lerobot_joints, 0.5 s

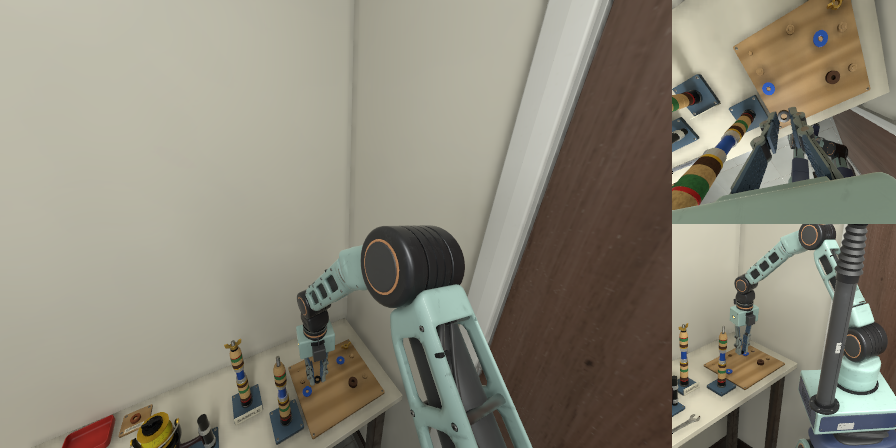R joints -27 40 15 100 -15 41 19, 434 311 134, 1 1 -100, 50 -87 0, 20. Torso joints 394. Base. Camera 10 156 800, 90 21 -38, 22 -97 0
{"j1.pos": -26.5, "j2.pos": 40.1, "j3.pos": 14.6, "j4.pos": 100.4, "j5.pos": -14.5, "j6.pos": 40.7, "j7.pos": 18.7, "grip.pos": 14, "t1.pos": 393.8, "forward.pos": 0.0, "left.pos": 0.0, "turn_left.pos": 0.0}

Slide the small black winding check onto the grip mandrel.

{"j1.pos": -26.6, "j2.pos": 32.1, "j3.pos": 16.2, "j4.pos": 92.1, "j5.pos": -10.0, "j6.pos": 57.2, "j7.pos": 20.3, "grip.pos": 7, "t1.pos": 393.8, "forward.pos": -0.1, "left.pos": -0.1, "turn_left.pos": 0.0}
